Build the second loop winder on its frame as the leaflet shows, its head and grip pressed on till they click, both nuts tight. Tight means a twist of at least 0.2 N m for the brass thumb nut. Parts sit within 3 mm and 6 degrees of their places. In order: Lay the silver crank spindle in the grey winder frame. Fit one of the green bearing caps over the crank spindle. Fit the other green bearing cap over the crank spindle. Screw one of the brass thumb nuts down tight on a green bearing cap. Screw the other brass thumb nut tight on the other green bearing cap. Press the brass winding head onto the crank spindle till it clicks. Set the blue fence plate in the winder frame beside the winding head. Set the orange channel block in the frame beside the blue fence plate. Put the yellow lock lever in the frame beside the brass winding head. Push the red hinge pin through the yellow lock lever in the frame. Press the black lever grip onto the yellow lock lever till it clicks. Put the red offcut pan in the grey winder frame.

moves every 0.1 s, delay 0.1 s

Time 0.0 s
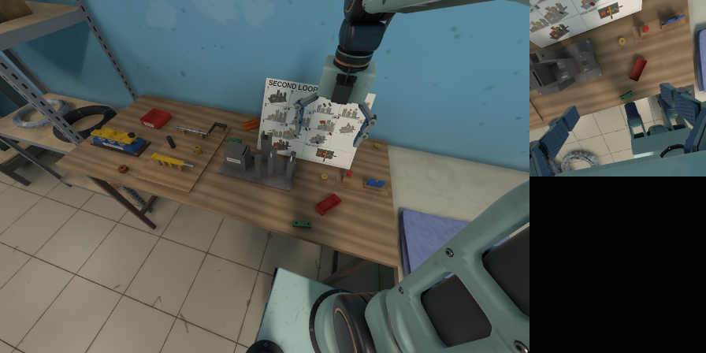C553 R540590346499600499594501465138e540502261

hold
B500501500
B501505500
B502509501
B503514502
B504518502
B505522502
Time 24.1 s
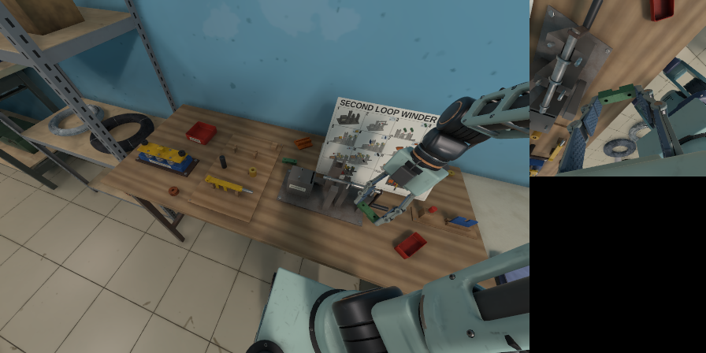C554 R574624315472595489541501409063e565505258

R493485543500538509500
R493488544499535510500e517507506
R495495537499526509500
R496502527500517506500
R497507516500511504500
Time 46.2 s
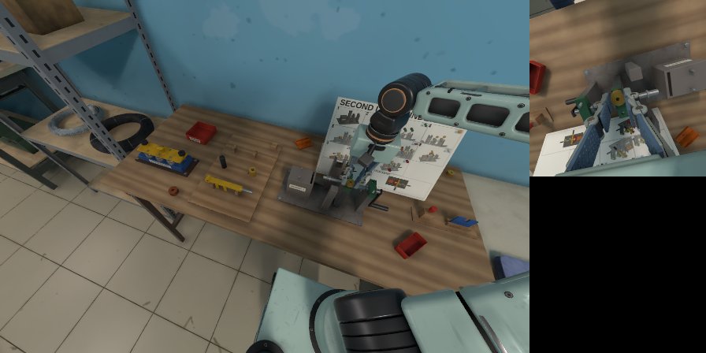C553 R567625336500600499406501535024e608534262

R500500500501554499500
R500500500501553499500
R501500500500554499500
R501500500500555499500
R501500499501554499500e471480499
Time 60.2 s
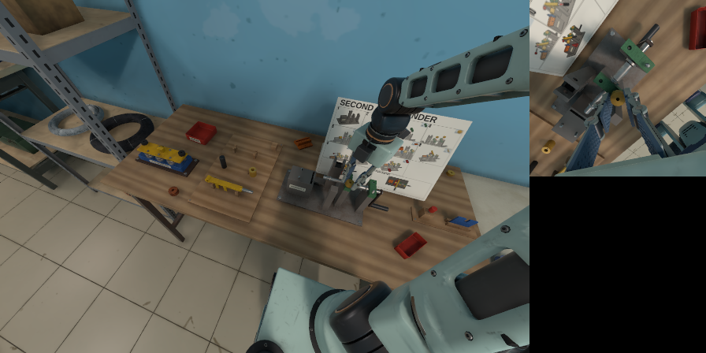C554 R567625337500600499551499414024e560505265

R500500498500555499500
R500501498500555499500
R500501498500556499500
R500501499500555499500
R500501499501555499500
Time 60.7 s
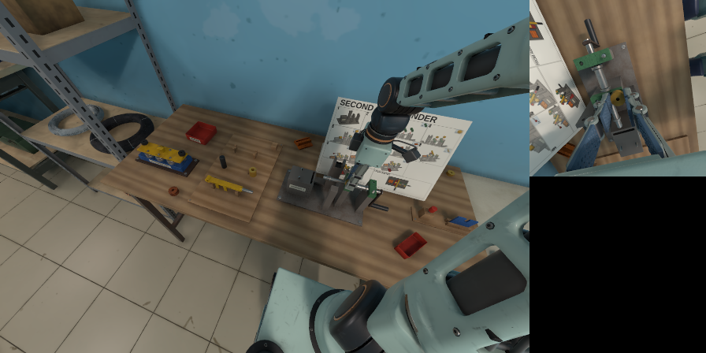C554 R567625337500600499451499413024e557505266

R500501499501555499500
R500501499501552499500e497500499
R500501499500532499500
R500501499500510499500
hold
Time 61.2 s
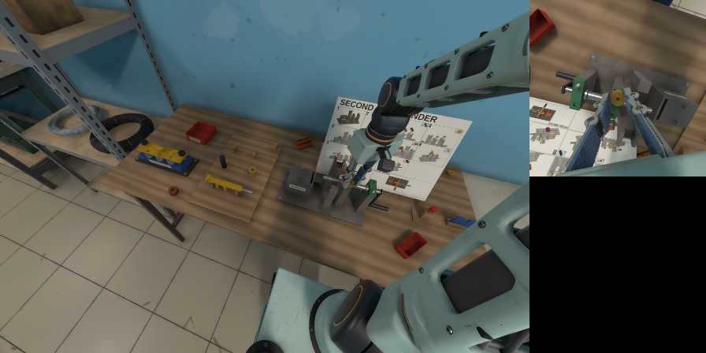C553 R567625336500600499401500485024e555505267

hold
R500501499500477499512
R500500499499453499500
R500500499499445499500
R500500501500445500500
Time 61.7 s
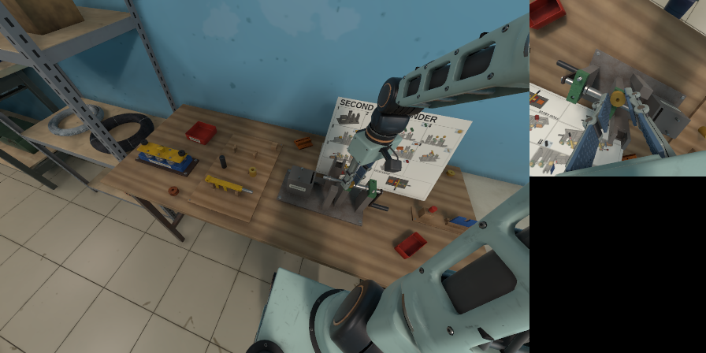C553 R567625336501600499411500454033e555505267

R500500500500444500500
R500500500499445500500e508501499
R500500501499446500500
R501500501499445501500
R500500500499445501500
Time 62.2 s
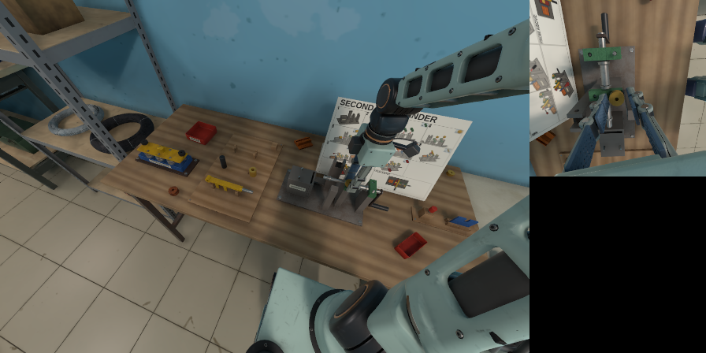C554 R567625336501600499496499400036e558505266

R499500500499445500500
R500500500500445500500e510502497
R500500500500446500500
R501500500499446500500
R499500500499446500500e515504498
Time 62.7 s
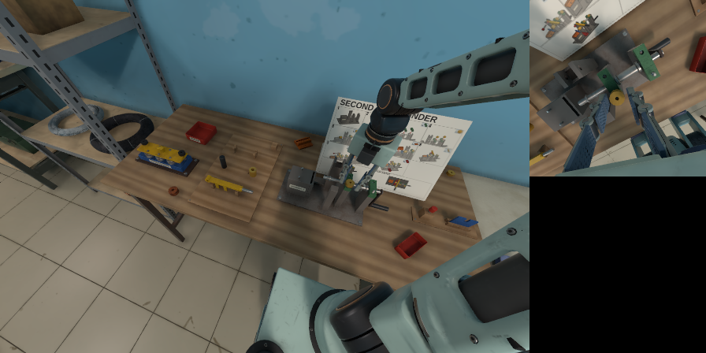C553 R567625336501600499585499447036e562506265

R500500500499445500500
R501500500499445500500
R500500500499445501500
R500500500499445501500e524508496
R500500500500445500500
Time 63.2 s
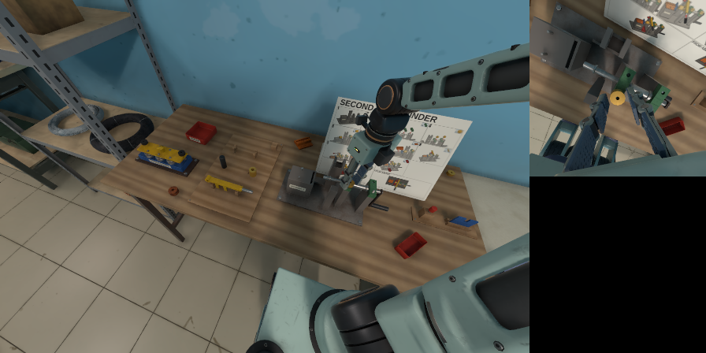C554 R567625336501600499588500547036e572508263

R500500500500445500500e529512497
R500500500500446500500
R501500500499445500500
R500500500499446500500e532521500
R499500501500445500500
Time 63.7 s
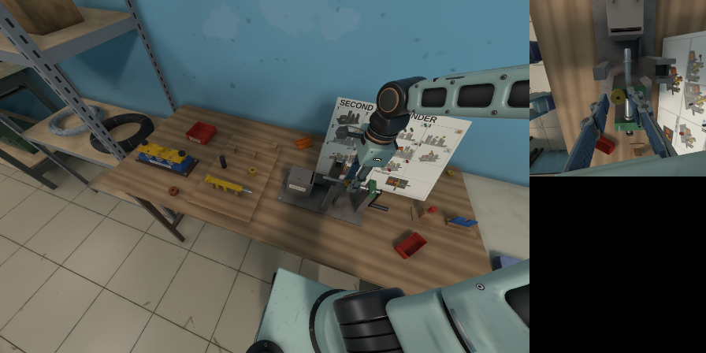C553 R567625336501600499504501600036e587516262

R500501500500446500500
R500501500499446500500
R500500500499445500500
R500500500500453500464e524525503
R500501499500492500500
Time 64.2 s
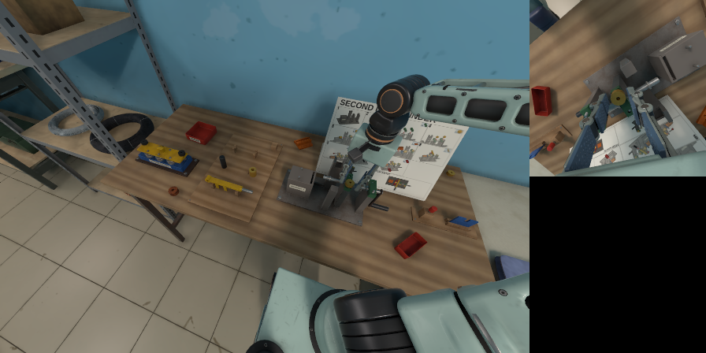C554 R567625336501600499415501553036e603528262

R500501500500533500500
R499499500500552500500
R501499500500556500500
R501499500500555499500
R501499500500556499500
